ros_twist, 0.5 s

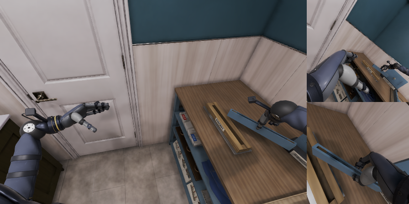R 668 -370 126, 0 0 -100, 85 -52 0, 14, tips 16 31 124, 24 59 126, 6 60 125, -10 43 56, -22 42 51. L 410 323 258, 13 -97 -20, -99 -11 -12, 96, tips 15 12 123, 21 -106 124, 4 -106 125, -13 -107 122, -28 -104 102. Base. Head 16 43. Camera 130 23 667, 70 20 -68, 28 -96 0

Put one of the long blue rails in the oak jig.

right_twist: {linear: {x: 0.019, y: 0.060, z: 0.008}, angular: {x: -0.16, y: -0.28, z: -0.38}}
right_gripper: {position: 0.000}
right_thumb: {thumb_x: 0.000, thumb_y: 0.000, thumb_z: 0.000}
right_index: {index_x: 0.000, index_y: 0.000, index_z: 0.000}
right_middle: {middle_x: 0.000, middle_y: 0.000, middle_z: 0.000}
right_ring: {ring_x: 0.000, ring_y: 0.000, ring_z: 0.000}
right_little: {little_x: 0.000, little_y: 0.000, little_z: 0.000}
left_twist: {linear: {x: 0.000, y: 0.000, z: 0.000}, angular: {x: 0.00, y: 0.00, z: 0.00}}
left_gripper: {position: 0.096}
left_thumb: {thumb_x: 0.000, thumb_y: 0.000, thumb_z: 0.000}
left_index: {index_x: 0.000, index_y: 0.000, index_z: 0.000}
left_middle: {middle_x: 0.000, middle_y: 0.000, middle_z: 0.000}
left_ring: {ring_x: 0.000, ring_y: 0.000, ring_z: 0.000}
left_little: {little_x: 0.000, little_y: 0.000, little_z: 0.000}
cmd_vel: {linear: {x: 0.000, y: 0.000}, angular: {z: 0.000}}
head: {pan: 0.00, tilt: 0.00}
